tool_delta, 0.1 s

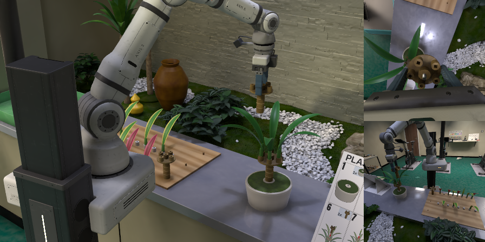R 254 609 1616, -1 100 0, 34 0 94, 77. Base. Camera 999, -1 41 91, 100 2 0

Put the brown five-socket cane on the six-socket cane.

R464455511500500472490 B500500500
